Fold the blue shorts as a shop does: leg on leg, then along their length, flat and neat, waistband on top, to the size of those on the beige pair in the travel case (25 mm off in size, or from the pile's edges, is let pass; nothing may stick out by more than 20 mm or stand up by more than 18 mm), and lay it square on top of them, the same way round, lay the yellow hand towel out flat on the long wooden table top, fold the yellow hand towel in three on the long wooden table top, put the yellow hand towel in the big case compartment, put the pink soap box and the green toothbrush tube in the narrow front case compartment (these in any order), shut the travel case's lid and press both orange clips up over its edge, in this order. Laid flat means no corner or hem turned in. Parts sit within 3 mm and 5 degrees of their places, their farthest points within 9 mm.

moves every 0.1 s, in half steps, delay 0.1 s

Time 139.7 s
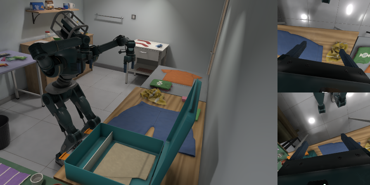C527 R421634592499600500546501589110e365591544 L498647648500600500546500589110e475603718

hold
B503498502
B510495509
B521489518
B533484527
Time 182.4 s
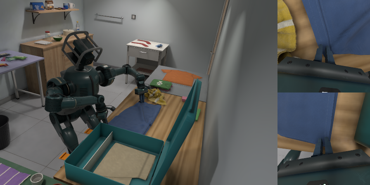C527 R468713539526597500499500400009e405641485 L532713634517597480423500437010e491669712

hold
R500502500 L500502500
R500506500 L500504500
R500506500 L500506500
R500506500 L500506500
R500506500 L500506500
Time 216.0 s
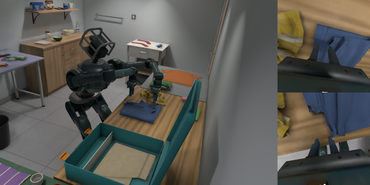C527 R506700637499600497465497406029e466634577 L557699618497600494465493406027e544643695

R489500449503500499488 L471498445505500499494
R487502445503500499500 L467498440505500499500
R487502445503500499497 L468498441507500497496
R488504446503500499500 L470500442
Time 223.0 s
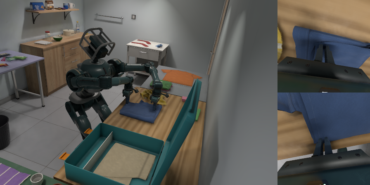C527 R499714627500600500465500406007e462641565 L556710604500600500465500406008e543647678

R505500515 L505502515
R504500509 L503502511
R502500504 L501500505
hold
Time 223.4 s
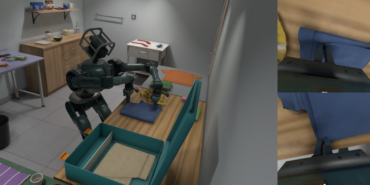C527 R500714630500600500465500406007e463641567 L557711608500600500465500406008e543647681

hold
hold
R500502500 L500502500
R500504500 L500506500
R500506500 L500508500
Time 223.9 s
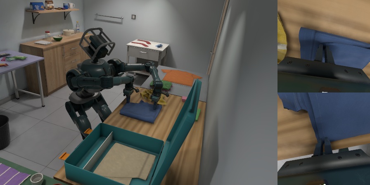C527 R500715630500600500465500406007e463641567 L557711608500600500465500406008e543647681

R500508500 L500508500
R500508500 L498508499
R500508500 L500508500
R500508500 L500508500
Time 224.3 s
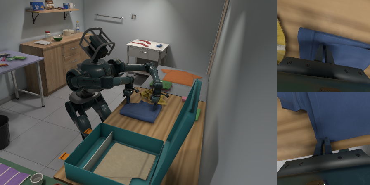C527 R501716630500600500465500406007e464642567 L557712608500600500465500406008e544647681

L500508500
L500510500
hold
hold
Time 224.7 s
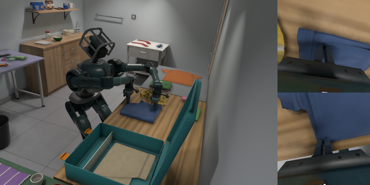C527 R501716630500600500465500406007e464642567 L557713608500600500465500406008e544648681

hold
L500508500
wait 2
R500500500 L499500502
R498492499 L499492502
R498482499 L499482502
R498474499 L500470500
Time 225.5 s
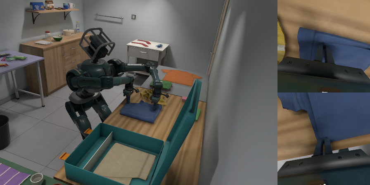C527 R500715630500600500465500406007e463641567 L557712608500600500465500406008e544648681

R499470497502502501500 L500466500
R499468497502502501510 L499466497501500498509
R501468487503500499500 L496468491504500498500
R502468473505500499515 L491468480507502497517
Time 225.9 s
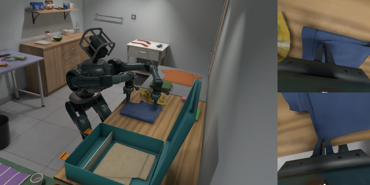C527 R500709629500600501464501407012e462639566 L557706608500600500465500406010e543645681

R504468455508500498500 L485470463508502498500
R505470438509500496510 L480470448508500498509
R509470421508500495500 L472470434507500497500
R509470412507500497505 L469472427507500497505
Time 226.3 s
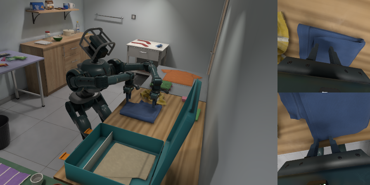C527 R501702619502600506465507407036e456637558 L553699599502600506465506407035e540642672

R509474421505500499500 L474478435507500497500
R505482438 L479486450
R504492467 L489492472
R502498489500500500500 L496498491501500498500
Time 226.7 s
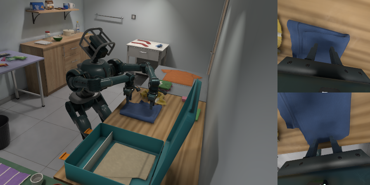C527 R502697604503599510465510407040e447638548 L548695587503599510465510407040e533641657

R500500500
L502500501500500500500
hold
hold
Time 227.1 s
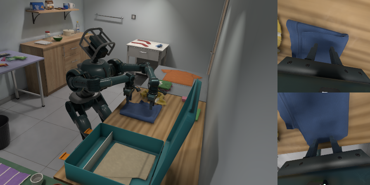C527 R502697603503599510465510407040e446638547 L548694587504599510465511407040e532641655

B502496500
B505488500
B508479500
B510473500
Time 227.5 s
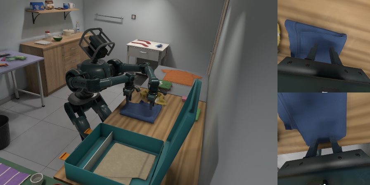C527 R502697601503599510465510407040e445638545 L547694584504599510465510407040e532641653

B511470501
B512470501
B511473500
B508479500
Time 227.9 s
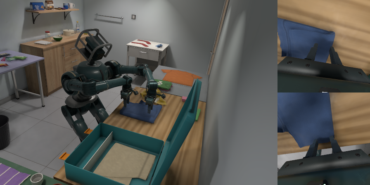C527 R498697588503599510465510407040e442638533 L544694571504599510465510407040e528641641

B505488500
hold
hold
hold
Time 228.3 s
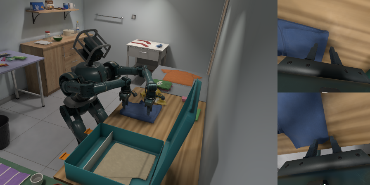C527 R497697583503599510465510407040e440638527 L542695566504599510465511407040e526641635

hold
hold
hold
R499506502503500499500 L499508502503500499500
R497514501504500498503 L497516501504500498503
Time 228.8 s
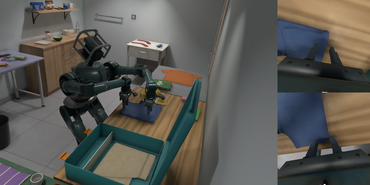C527 R497697584503599510465510407040e440638527 L542695567504599510465511407040e526641635

R497524501507500497500 L496528502507500497500
R496530502507500497500 L495534504508500498500
R493534503509500496500 L495538504508500498500
R495532501509500496500 L495536504509500496500
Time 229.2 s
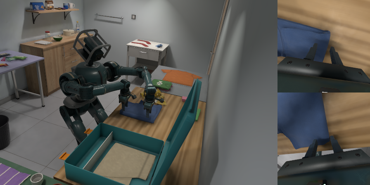C527 R496702584505599514465515407043e439641525 L542700567505599515465516408043e526643633

R496526502507500497500 L496528502507500497500
R499518502504500498500 L497520501505500499500
R499510502 L499510502
hold
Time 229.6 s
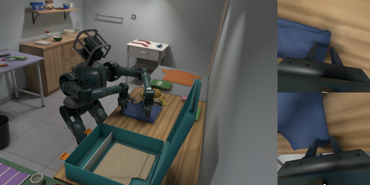C527 R495707584507598519466520408043e437645522 L541706568507598520466521408043e525645631

L500500500
hold
R500500500
hold
R500502500 L500502500
R500506500 L500506500500502500500
R500514500 L500514500500506500500
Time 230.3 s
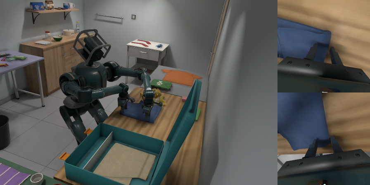C527 R495707584507598519466520408043e437646522 L541706568507598520466521408043e525646631

R500520500 L499518502500510500500
R500522500 L499522502500512500500
R499522502 L500522500500512500500
R501520503 L500520500500510500500
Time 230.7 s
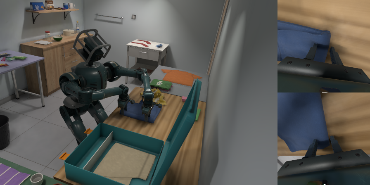C527 R495711584507598519466520408043e438648522 L541709568508598519460521411043e526647631

R502516501 L500516500500508500500
L500510500
R500504500
hold
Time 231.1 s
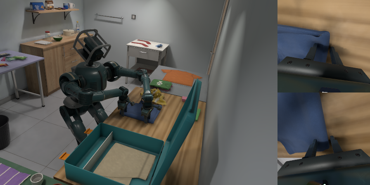C527 R495714585507598519466520408043e438649522 L541713568509598519455521413043e526649631

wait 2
R500502500 L500502500
R500504500 L500504500
R500506500 L500506500
R500506500 L500506500
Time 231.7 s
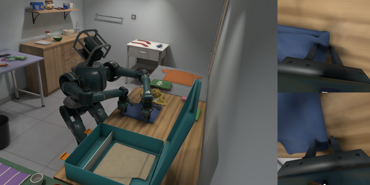C527 R495715585507598519466520408043e438650522 L541713568509598519455521413043e526649631

R500506500 L498506499
R500506500
L500504500
L500506500
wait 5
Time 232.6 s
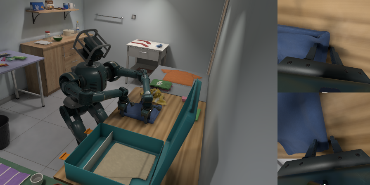C527 R495715585507598519466520408043e438650522 L541714568509598519455521413043e526649631

hold
R500506500502500501497 L499506502500500500497
R502504501 L501504503
R502504504501500498494 L502504504500500500495
R503504507501500498500 L502504504
R501502505500500500495 L501504503500500500494
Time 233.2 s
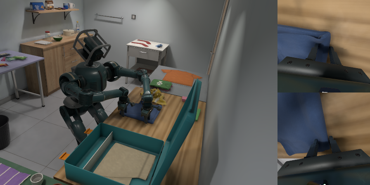C527 R495715585507598519466520408036e439650522 L541714568510598519455521413036e526649632

L502504504
R501504503500500500494 L502504504499500502495
R502504504 L501504505
R501504505500500500494 L501504505500500500493
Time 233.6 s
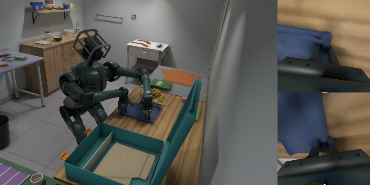C527 R496715586508598519466521408027e439650523 L541714569510598519455521413027e527649632

L504504505
R501506503499500502493 L504506505500500500494
R501504505 L504506505
R501506505499500502492 L506506506502500501492
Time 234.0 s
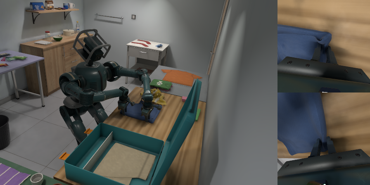C527 R496715586508598519465521409020e439650523 L541713570510598518455521413019e527648633

R501506505 L506504506
R501506505500498500493 L505506508500500500495
R500506507 L505506508
R499508506501500503500 L505508508500500500494
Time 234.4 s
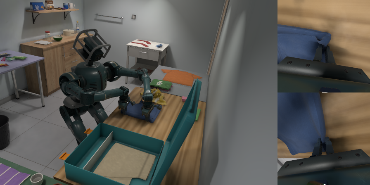C527 R496714587508598519466521408013e440649524 L542713570510598518455521413012e528648634

R499508506 L506508506
R499508506501500503494 L506508506
R499506506 L506506506
R498508503499500502495 L504506505
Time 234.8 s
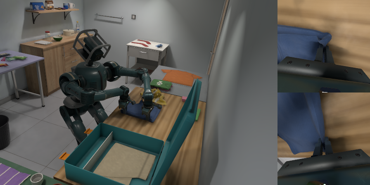C527 R497714588508598520465522409009e441649524 L542712571510598518455521413007e528648635

R498506503499500502495
hold
L505504503
R497506501
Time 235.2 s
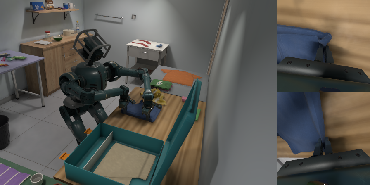C527 R497713589508598519465521409009e441649524 L542712572510598518455521413007e528648635

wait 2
R496502502 L503502502
R496490502e503488502 L503490502e500488500
R499474502e503472502 L503472502e500472500
R499456502e502458501 L503454502e500458500
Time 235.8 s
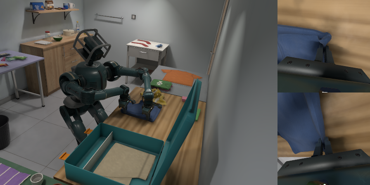C527 R497712589508598519465521409008e441648525 L542711572510598519455521413007e528647635

R497450501e500454500 L502450501500500500500e500454500
R497452501e500454500 L503452499e500454500
R497454501e500454500 L503454499e500454500
R499456502e500456500 L501456498e500454500
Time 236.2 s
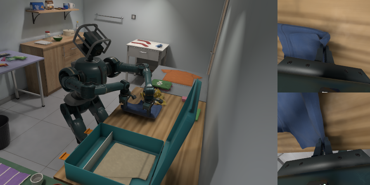C527 R497702589508598519465521409008e441639525 L542701572509598519455521413007e528638636

R497454501e500454500 L501454498e500454500
R497454501e500454500 L503454499e500454500
R497458501e500456500 L503458499e500456500
R499468502e502462501 L503468499e500460500
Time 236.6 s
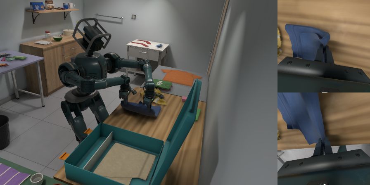C527 R497692589508598519465521409008e441629525 L542691572509598519455521413007e528628636

R499484502e502476501 L503482499
Re502494501
hold
hold
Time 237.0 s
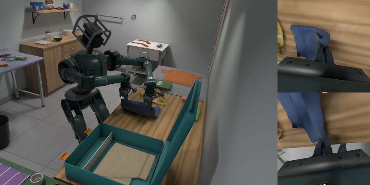C527 R497689589508598519465521409008e441624525 L542688572509598519455521413007e528623635

hold
L501498498
hold
R497492501499498502500 L501492498
R499478502 L502478501497500501500
R500460504496500502500 L502458501495500501500
